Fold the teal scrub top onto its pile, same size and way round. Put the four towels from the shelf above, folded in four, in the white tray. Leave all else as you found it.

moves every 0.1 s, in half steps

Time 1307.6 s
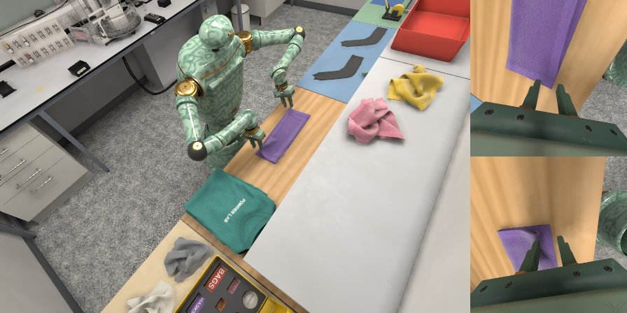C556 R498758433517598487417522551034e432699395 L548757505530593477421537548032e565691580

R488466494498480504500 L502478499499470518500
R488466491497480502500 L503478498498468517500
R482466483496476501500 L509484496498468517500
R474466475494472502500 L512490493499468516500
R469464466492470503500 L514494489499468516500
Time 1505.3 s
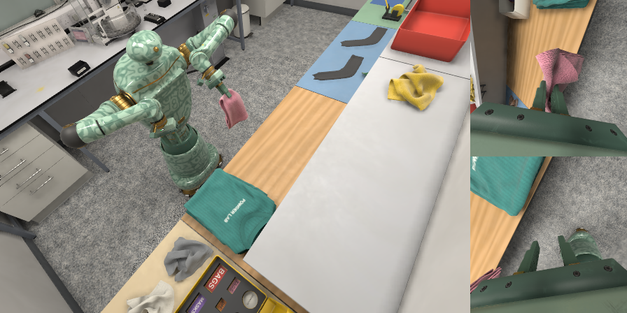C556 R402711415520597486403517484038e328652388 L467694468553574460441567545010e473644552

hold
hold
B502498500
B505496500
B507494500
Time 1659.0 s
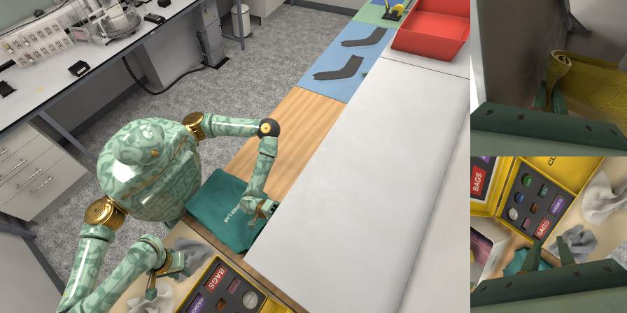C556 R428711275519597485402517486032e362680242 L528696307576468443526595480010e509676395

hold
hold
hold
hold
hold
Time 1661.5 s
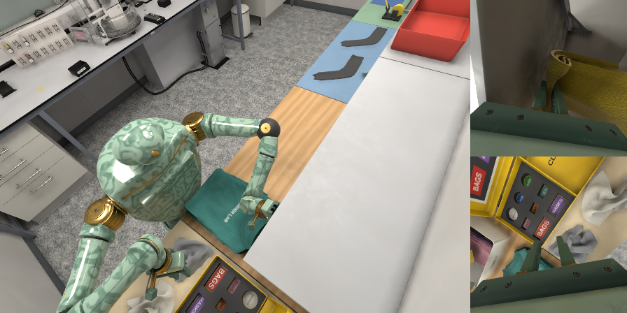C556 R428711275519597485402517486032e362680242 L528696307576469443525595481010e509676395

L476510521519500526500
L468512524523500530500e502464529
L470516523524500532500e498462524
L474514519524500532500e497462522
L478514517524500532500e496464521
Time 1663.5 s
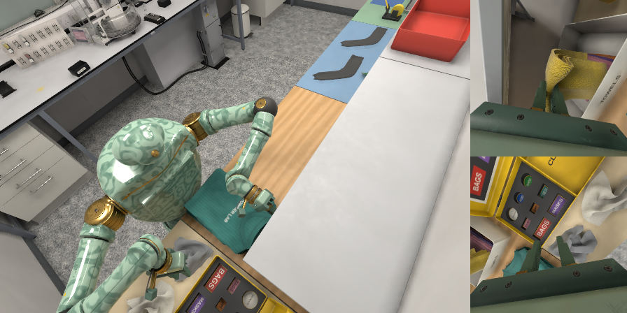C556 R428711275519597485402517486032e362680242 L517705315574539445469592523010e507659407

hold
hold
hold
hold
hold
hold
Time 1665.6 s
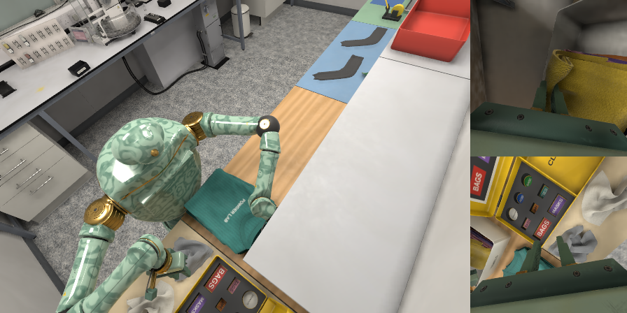C556 R428711275519597485402517486032e362680242 L537725300572542446466591526010e508672395

L519514488502500503500
hold
hold
L498498501
hold
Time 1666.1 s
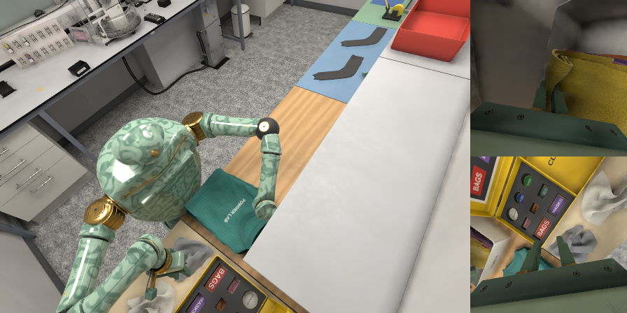C556 R428711275519597485403517486032e362680242 L539727299572544446465590526010e507672393

L497498502
L484486512499500498500
L471474522
L466470525498500497500
L465472526
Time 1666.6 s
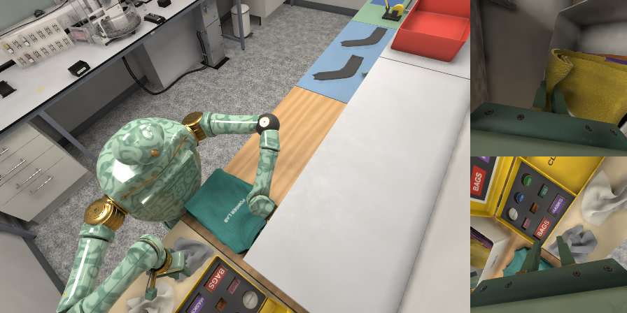C556 R428711275519597485402517486032e362680242 L534723303573542445467591525010e508670397

L466472525498500497500
L466470525498500497500e499480516
L466470525496500498500e498480514
L465470526e499480518
L465470526e497484512
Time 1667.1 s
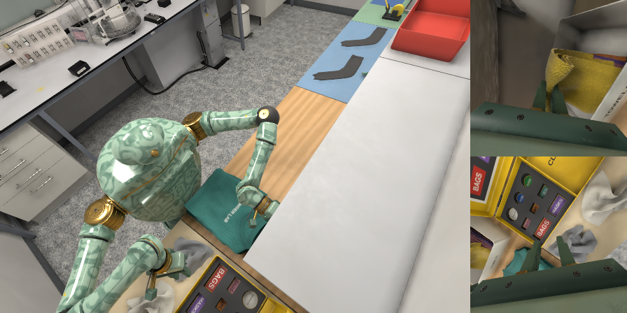C556 R428711275519597485402517486032e362680242 L525715310573539444469592523010e508666402

L465470526e496480511
L466474525502500503500
L466474525506498508500
L468484527512498516500
L468496524517500520500
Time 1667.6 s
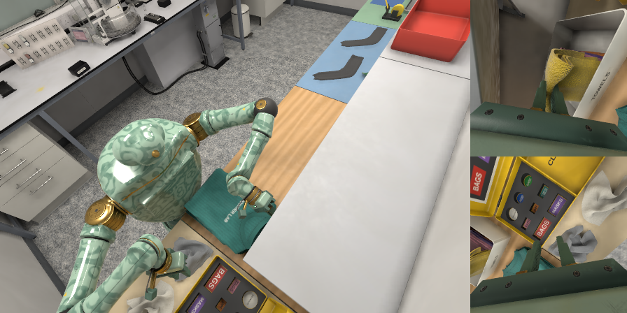C556 R428711275519597485402517486032e363680242 L516710317570548447462588528010e507659406

L481500514512500516500
L492500506
L498500501501500502500
hold
L500498500
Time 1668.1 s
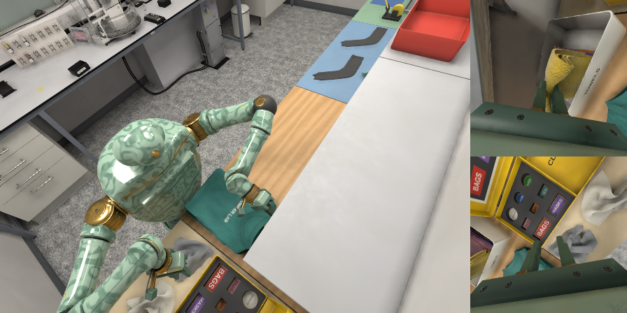C556 R428711275519597485402517486032e363680242 L514710318568553449458585532010e506657407

hold
hold
hold
hold
hold
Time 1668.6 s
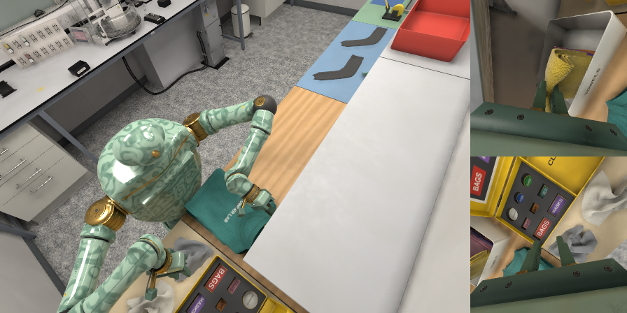C556 R428711275519597485402517486032e363680242 L514710318568553449458585532010e506657407

hold
hold
L505518496506500508500
L513536490511500514500
L521540484508500511500
L527532480
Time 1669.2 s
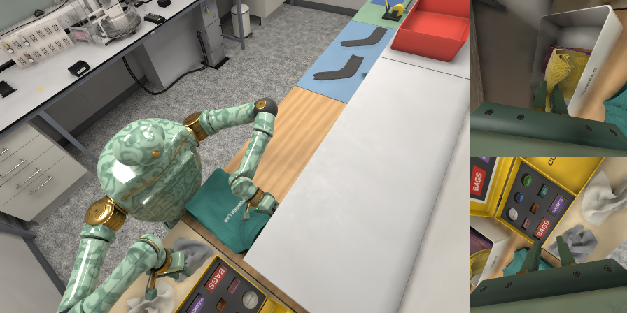C556 R428711275519597485402517486032e363680242 L517716316564560452452580536010e507660406

L530528477
L532526476e504520485
L532526476e502520483
L532524476499500498500e501518482
L532526476
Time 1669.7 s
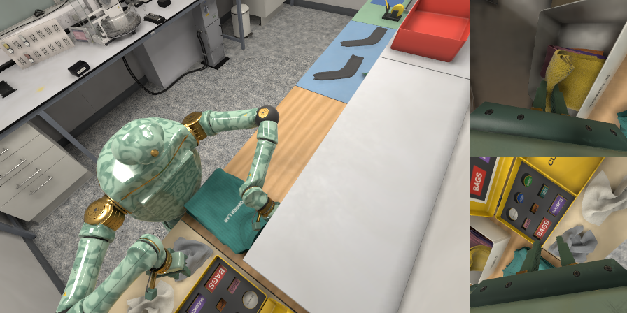C556 R428711275519597485403517485032e362680242 L525722310564560452452580536010e508665401

L534522475499500498500
L532522476
L532520476497500500500
L534522475497500500500
L532520476499500498500
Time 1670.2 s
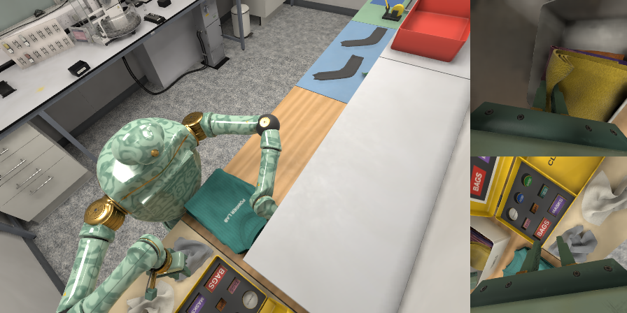C556 R428711275519597485402517486032e362680242 L534728303565558451453581535010e508672396

L519512486499500498500
hold
hold
hold
hold
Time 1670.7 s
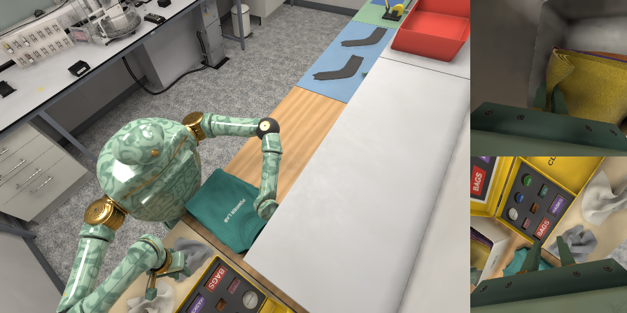C556 R428711275519597485402517486032e362680242 L537731300565557451454582534010e508673394

L510506493
L521512484499500498500
L527516480
L528516481
L526514481499500498500
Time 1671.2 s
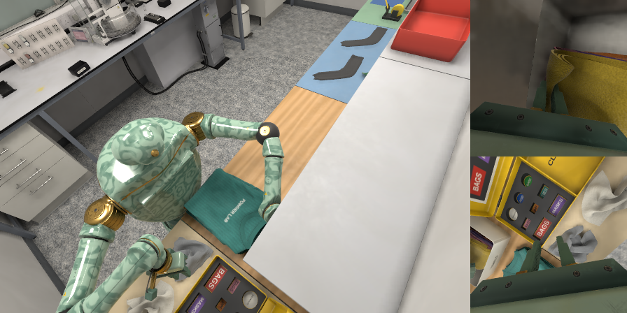C556 R428711275519597485402517486032e362680242 L543734296566557451454582534010e507677391

L526514481e493512478
L526514481e492510476
L527514480500500500500
L526516481501500502500
L524516482
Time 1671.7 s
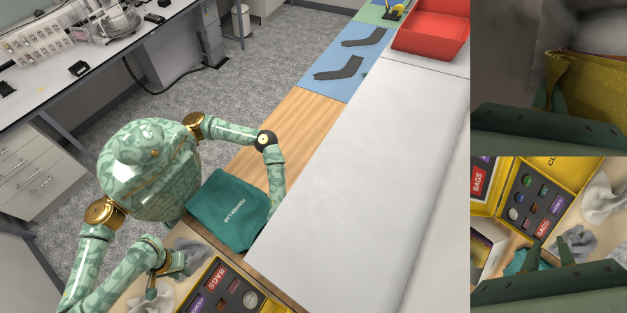C556 R428711275519597485402517486032e362680242 L550738291566557451454582534010e505681384

L514508489
L505502496500500500500
hold
hold
hold
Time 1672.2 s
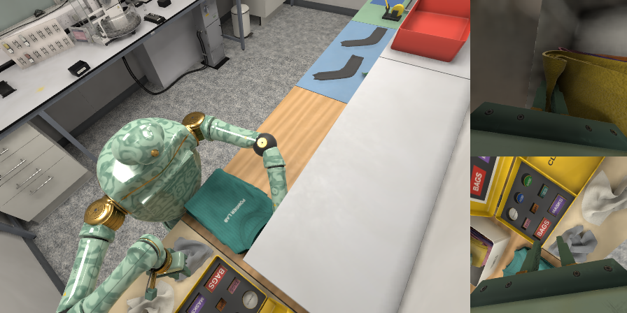C556 R428711275519597485402517485032e362680242 L552740289566557451454582534010e504682383

L493482508493500490500
L487462512484500479500
L484452512481500474500
L484452509481500474500
L488452507480500473500e507504520
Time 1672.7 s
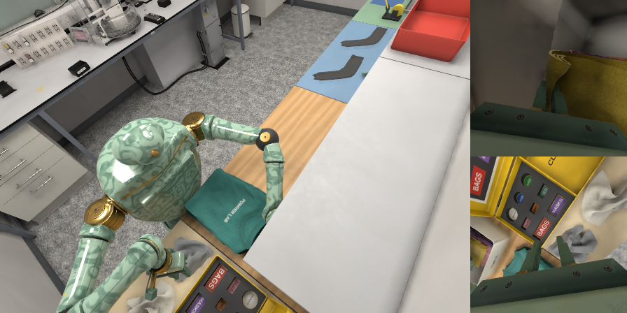C556 R428711275519597485402517486032e362680242 L549731292573540445468591524010e507682389

L490450507478500474500
L494448505478500474500
L497450502481500474500
L500450497481500474500
L506452495481500474500
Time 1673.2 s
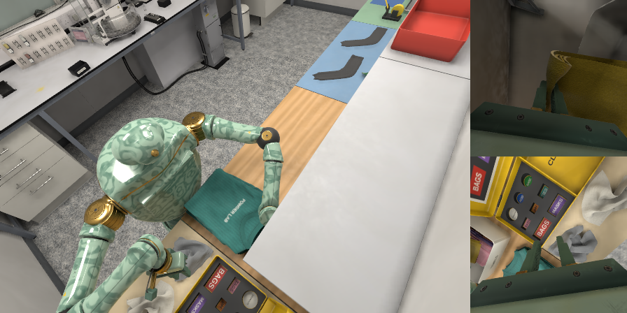C556 R428711275519597485402517486032e362680242 L548717292580510440492600506010e508685392

L510450493480500473500e497510492
L513450490480500473500
L516450485481500474500
L521452482482500476500
L529458478486500481500
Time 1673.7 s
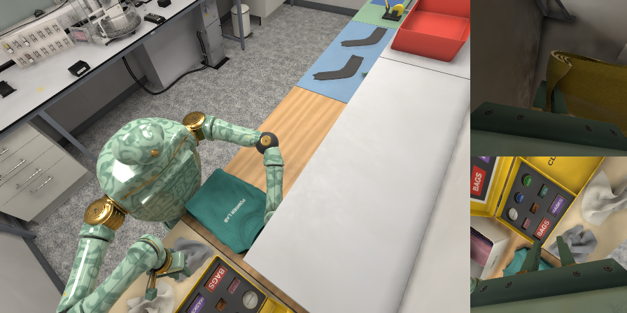C556 R428711275519597485402517486032e362680242 L553705288579482441515598489010e507688388

L529466478489502486500
L519480488
L505492496498500497500
hold
hold
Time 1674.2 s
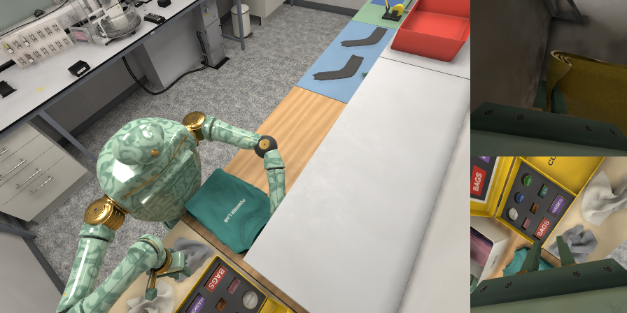C556 R428711275519597485402517485032e362680242 L556701286578476442519597485010e505688385

hold
hold
hold
hold
hold
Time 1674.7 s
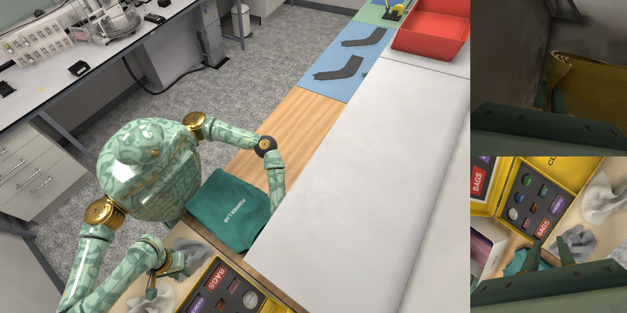C556 R428711275519597485402517486032e362680242 L556701286578476442519597485010e505688385

hold
hold
hold
hold
hold
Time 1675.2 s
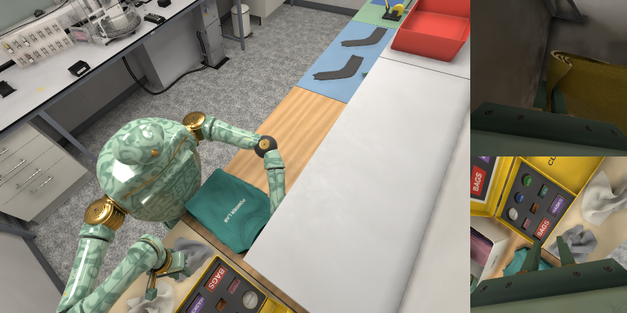C556 R428711275519597485402517486032e362680242 L556701286578476442519597485010e505688385

hold
hold
hold
hold
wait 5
L493510508502500503500
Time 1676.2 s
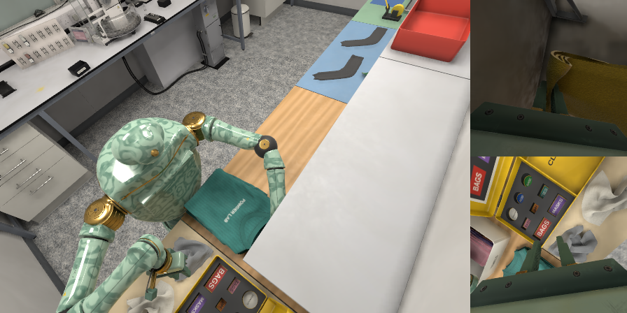C556 R428711275519597485402517486032e362680242 L556701286578476442519597486010e505688385

L485522516505500506500e506496515
L478522521506500508500
L474516522507500510500
L474514522508500511500
L473514520510500513500
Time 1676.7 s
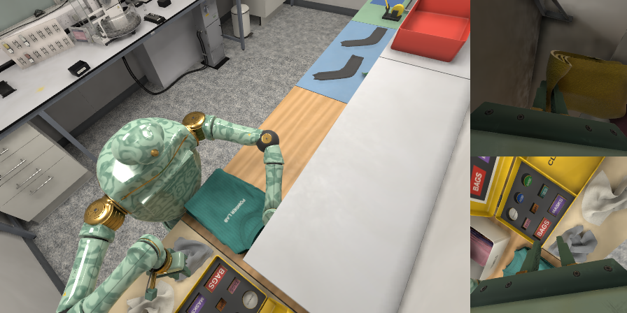C556 R428711275519597485402517486032e362680242 L550707291579488440510599493010e507687391

L474518519511500514500
L476522518513500518500
L476526518514500519500e505480516
L478524517514500519500
L486514511510500513500
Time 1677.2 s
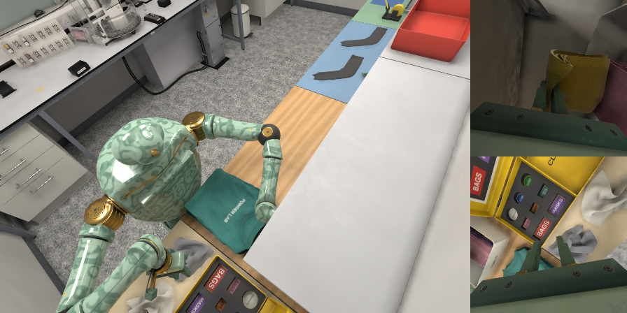C556 R428711275519597485402517486032e362680242 L544713296580507440495600504010e509684395

hold
hold
hold
L498498501501500502500
hold
hold
